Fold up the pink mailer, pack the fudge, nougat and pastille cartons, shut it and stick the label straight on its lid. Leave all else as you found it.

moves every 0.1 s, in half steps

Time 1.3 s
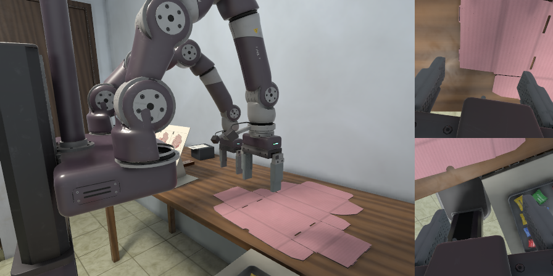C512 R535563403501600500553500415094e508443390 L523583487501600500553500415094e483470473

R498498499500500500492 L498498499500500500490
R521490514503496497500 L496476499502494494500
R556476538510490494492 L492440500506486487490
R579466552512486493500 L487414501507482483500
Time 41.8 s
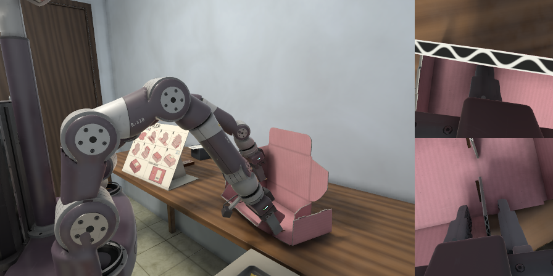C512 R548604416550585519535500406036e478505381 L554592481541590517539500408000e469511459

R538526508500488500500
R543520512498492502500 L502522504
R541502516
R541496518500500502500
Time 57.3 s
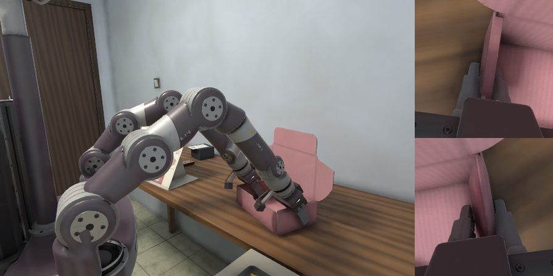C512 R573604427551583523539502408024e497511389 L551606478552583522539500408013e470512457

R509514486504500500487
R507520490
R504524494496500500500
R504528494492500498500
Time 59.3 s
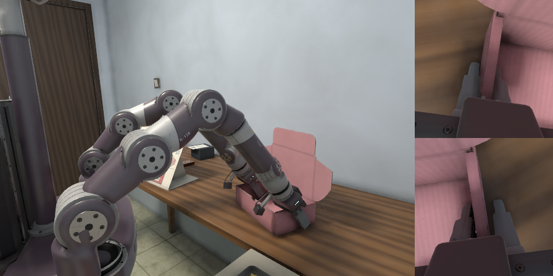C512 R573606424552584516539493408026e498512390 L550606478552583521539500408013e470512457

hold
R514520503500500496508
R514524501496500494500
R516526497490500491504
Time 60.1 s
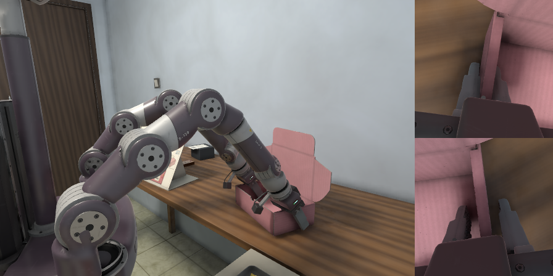C512 R571606424550585515540493409038e497511390 L550606478552583521538500407013e470511457

R514500499500502494496
R512502499
L502500500500500500517
R508486496508502498500
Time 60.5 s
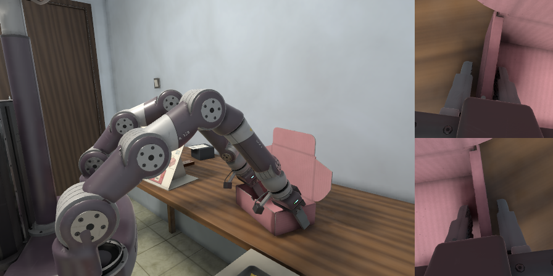C512 R572606424551585515540492408034e497512391 L550606478551583521538500408030e470511457

R508466494516506501509 L500498500500500500508
R497440488510506507500 L494474502500500506500
R479424483499502514513 L488444501497500512511
R467416480495500518500 L476420497493500516500
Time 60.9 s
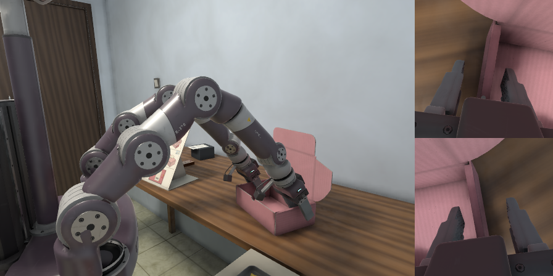C512 R570594422546587517537499407056e494505386 L549599478546586520539501408049e468507457

R465414474495500518505 L468412492491500516511
R462436454495500514500 L460418506491500516500
R458466430495500510505 L451432526493500514507
R452490415496500508500 L442458547495500510500
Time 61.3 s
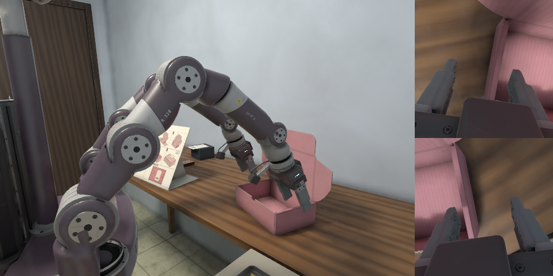C512 R562583410539591515537499407066e486495379 L540583481538591515539500408067e460498458

R450500411498500508504 L437482565498500508506
R450504411498500508500 L432494575498500506500
R452504413496500508500 L432496577498500506507
R467502438 L432496575498500506500
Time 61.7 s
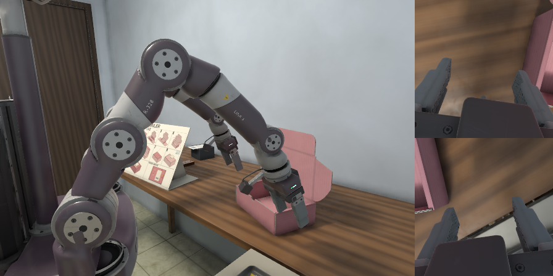C512 R553583393535593513537500407070e480489370 L526582497534593514538500408080e452494465

R483500473 L434496573498500506500
R494500494 L453500552
hold
L496498504
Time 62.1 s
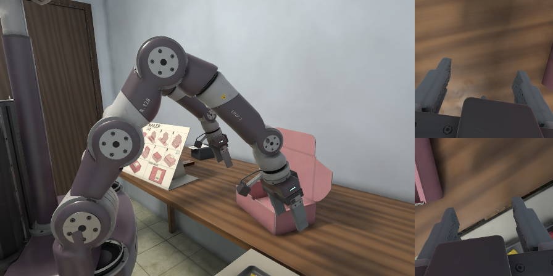C512 R552583391534593513537499407070e479488369 L519582506532594513538499408080e448492469

R498500498
hold
hold
hold
R496496498 L498498500
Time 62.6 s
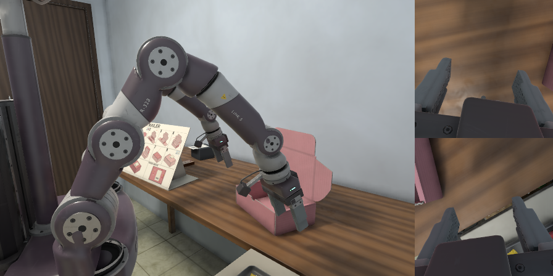C512 R552583391534593513537499407070e479488369 L519582506532594513538500408080e448492469

R494496498 L496498500
hold
L498498500
hold
hold
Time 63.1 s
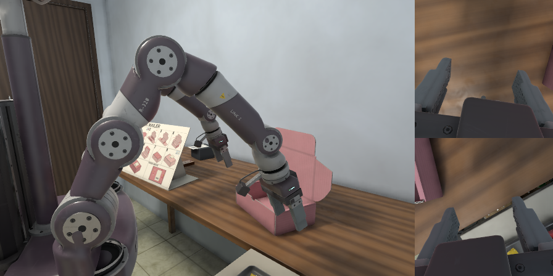C512 R552583391534593513537499407070e478488369 L518582506532594513538500408080e448492469

R498494498 L498494500
R498484498e504486500 L498484500e502486500
R498472498e504472500 L498472498e502472500
R498464500e506464500 L498462498e504462500
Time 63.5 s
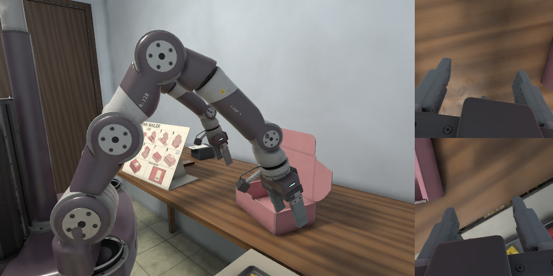C512 R552580391534593513537499407070e478485369 L518578506532594513538500408080e447489469

R498456500e502460500 L498456500e502458500
R498446500e498454500 L498448500e500454500
R498440500e496452498 L498442500e498452498
R498448498e500454500 L498446498e500454498
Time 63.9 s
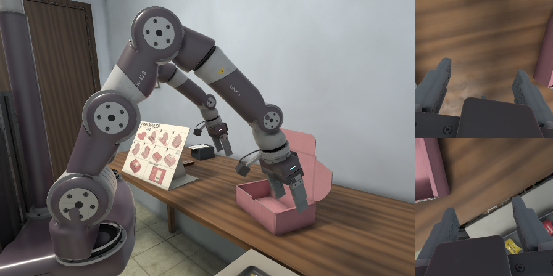C512 R551569391534593513537499407070e477475369 L518568506532594513538500408080e447479469

R498452498e502456500 L498452498e500456500
R500458500e504458500 L498458498e502458500
R500458500e504458500 L498458500e502458502
R498456500e504456500 L498456500e502456500
